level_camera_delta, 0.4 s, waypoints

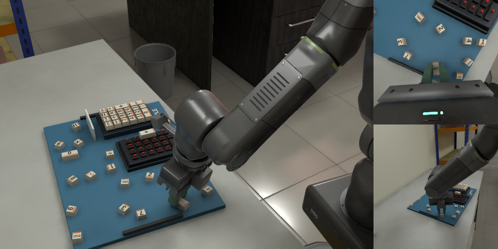R -22 651 627, -20 97 16, 61 0 79, 15. Base. Camera 685, 0 60 80, 100 1 0

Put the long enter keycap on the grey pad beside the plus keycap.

R499493501500500500497
